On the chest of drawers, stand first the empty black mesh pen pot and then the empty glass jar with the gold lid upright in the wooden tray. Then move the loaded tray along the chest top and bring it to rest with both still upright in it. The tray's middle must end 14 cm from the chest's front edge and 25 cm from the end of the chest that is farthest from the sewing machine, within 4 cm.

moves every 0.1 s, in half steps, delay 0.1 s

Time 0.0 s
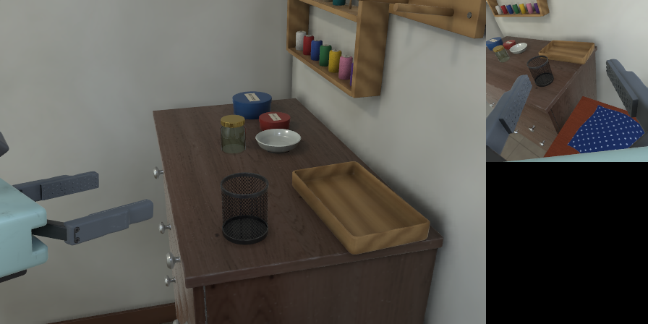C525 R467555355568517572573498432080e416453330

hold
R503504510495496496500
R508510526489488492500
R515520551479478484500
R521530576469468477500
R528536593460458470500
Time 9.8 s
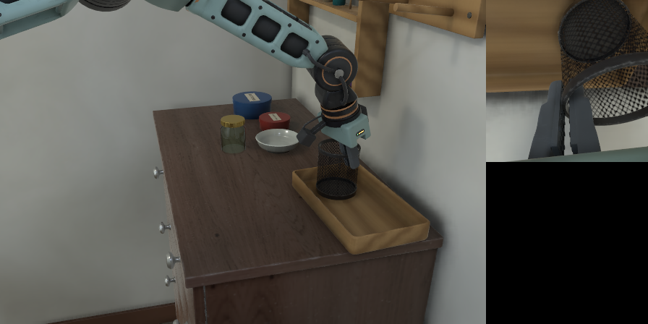C525 R550606463528594517451499587024e452508428

R498500499500500500500
hold
hold
R501498498
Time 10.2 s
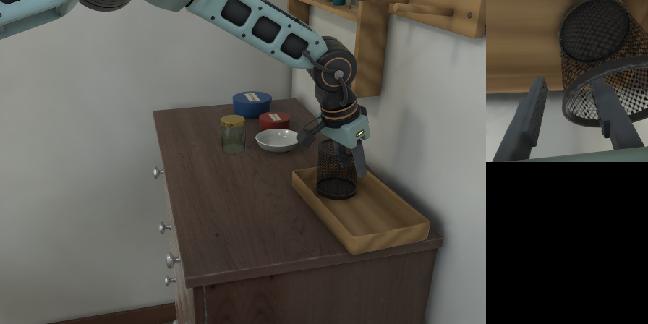C525 R550606463528594517451499587040e452508428

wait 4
R492476497
R483452492
R465418497
R448400506500498500500
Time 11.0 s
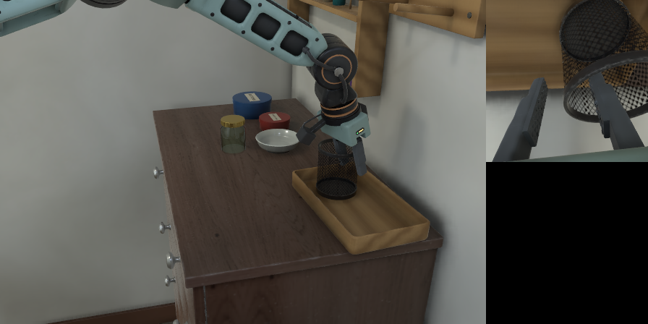C525 R548600462528594517451499587040e450502428

R428406534500494500500
R409426562500490500540e426416532
R397448585500488500500
R390464598500488500500
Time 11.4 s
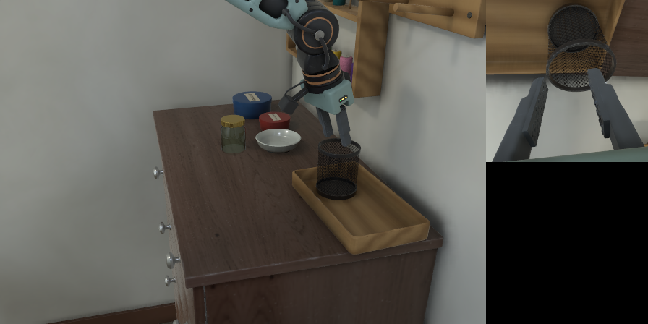C525 R535588469528594518447499585041e439487432

R389476602501488498500
R389486602501488498500
R390496605501486498500
R388504607501486498500
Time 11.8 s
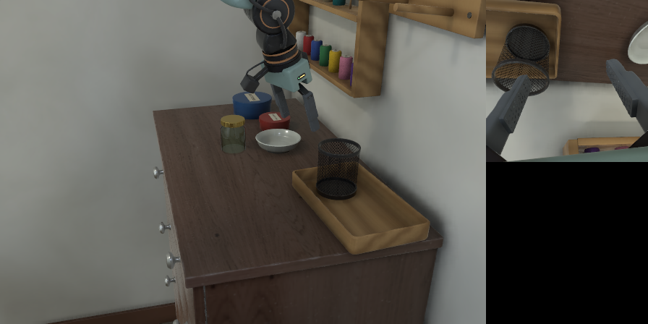C525 R520585483528594520442499582080e427481438

R390514605500486500500
R390522605500488500500
R391530603500488500500e436514552
R393536600501488498500
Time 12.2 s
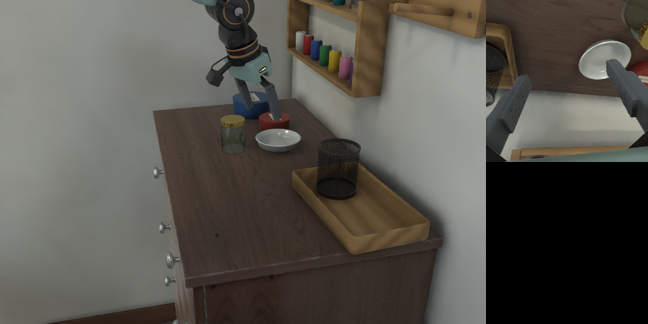C525 R503587500527594522436500577080e417481445

R403536590501488498500
R416532580501490498500
R435524561501492498500
R452518544
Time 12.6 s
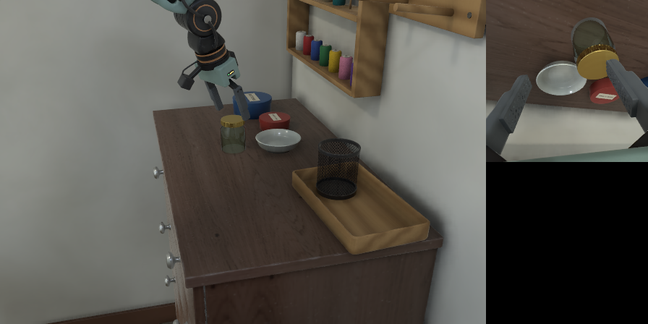C525 R486593515526593525431500573080e409484452

R471510526500496500500
hold
hold
hold
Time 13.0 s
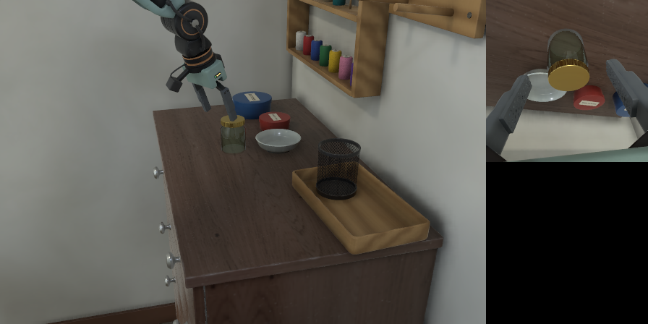C525 R483594518526593525430500572080e407485453

hold
R500500500
R503508502
R511524508
R520540517
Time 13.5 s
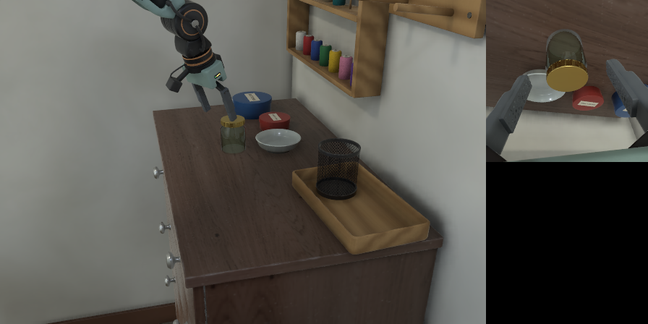C525 R484596519526593525430500572080e408486454

R526554522
R529560524
R531562523
R529558521
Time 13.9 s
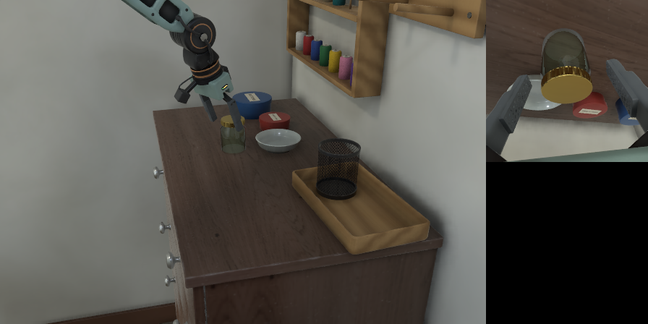C525 R488606523525594525430500572080e412496457

R524550518
R518534513
R510518507
hold
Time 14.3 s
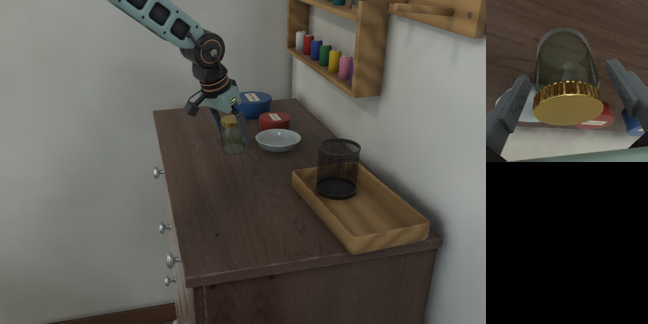C525 R491611525525593525430500572080e415503458

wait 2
R500500500501500498460
R500500500500500500460
R500500500500500500460
hold
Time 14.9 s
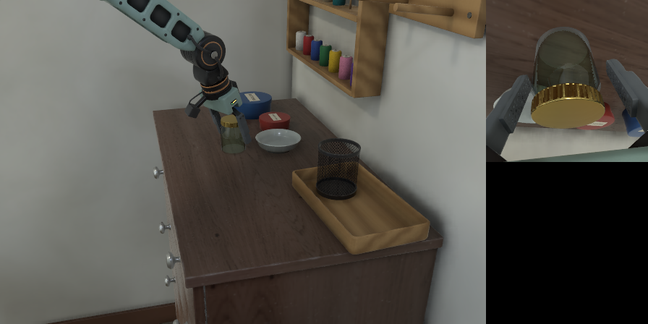C525 R491611525526593525430500572080e416504458

hold
R500498497500500500460
R498498499500500500490
R498498499500500500490
R500498500500500500490
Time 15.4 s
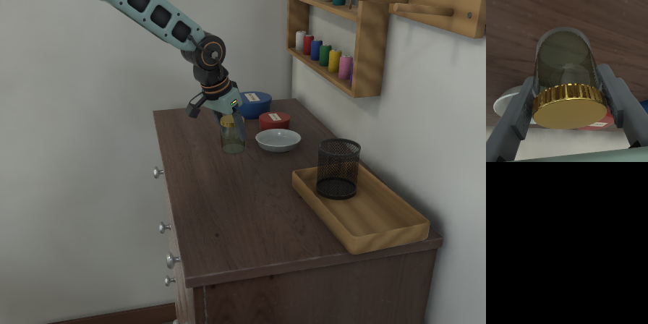C525 R491612525525593525430500572058e416504458

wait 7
R498496499
hold
hold
hold
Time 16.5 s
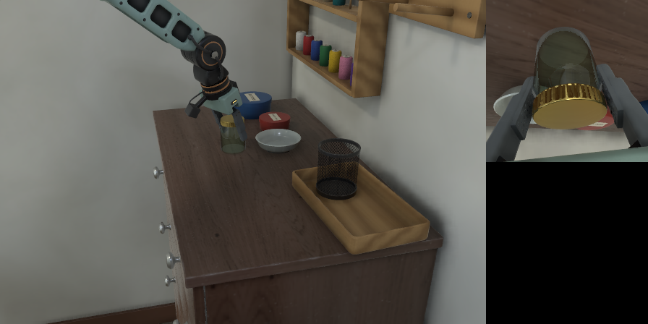C525 R491611525526593525430500572058e416504458

hold
R502476494
R503454482
R511434451501502498500
R519430417
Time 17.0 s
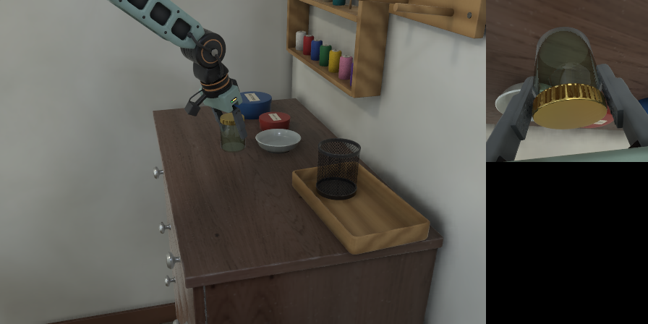C525 R491608524526593525430500572058e415499457

R527444386500504500500e512410447
R531460368499504502500
R533474358499504502500
R537480356500506500500
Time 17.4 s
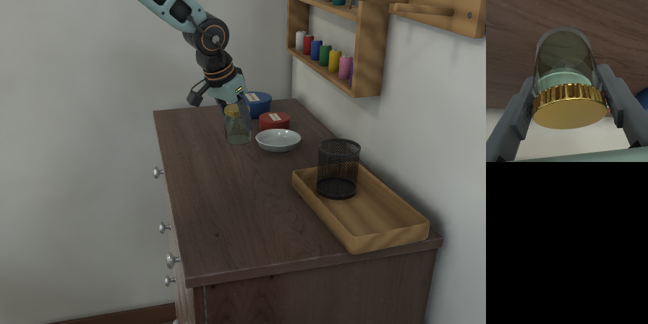C525 R496599507526593525432500573058e418485447

R543484355
R551484358500506500500
R559486364
R571488368499504502500
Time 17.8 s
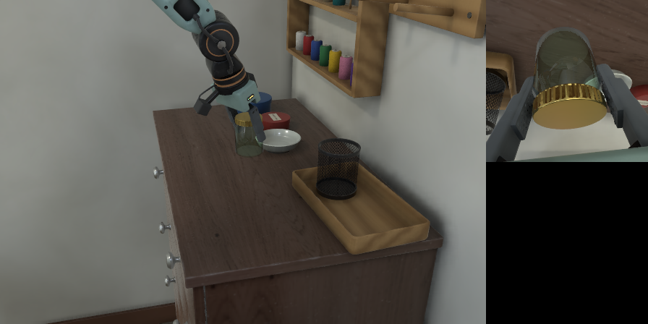C525 R503597485527593524434500575058e426476435

R581488374500504500500
R588492378500506500500
R597492386500506500500
R603492392500506500500e558520446
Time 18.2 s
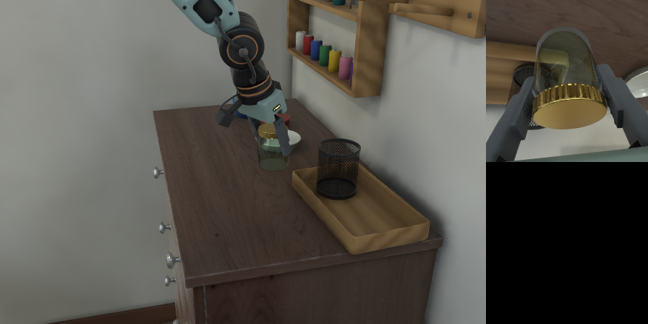C525 R516595465528593523436500576058e436475423

R610494399
R612496403500504500500
R603496415500504500500
R592496424
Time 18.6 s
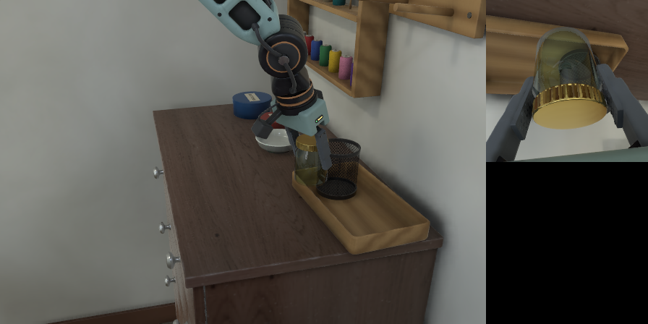C525 R533595449528593523437500578058e446481415

R570496442501504498500
R551496458
R529498474
hold
